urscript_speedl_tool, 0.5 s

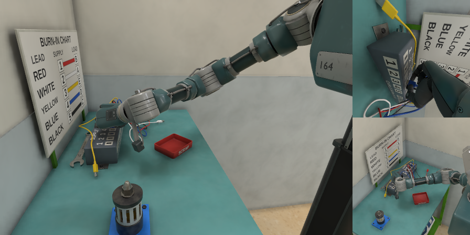R -210 303 628, -16 55 82, -98 1 -19, 4, tips 17 33 107, 18 59 109, 6 45 63, -10 43 55, -22 42 51. Base. Camera 1194, 2 39 92, 100 -4 0

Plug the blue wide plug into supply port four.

speedl(in_tool([-0.015, -0.001, -0.006, 0.00, 0.00, 0.00]), a=5)
rq_move(232)
set_thumb([-0.008, -0.040, 0.021])
set_index([-0.008, 0.038, 0.022])
set_middle([0.000, 0.000, 0.000])
set_ring([0.000, 0.000, 0.000])
set_little([0.000, 0.000, 0.000])
set_base([0.000, 0.000, 0.000])
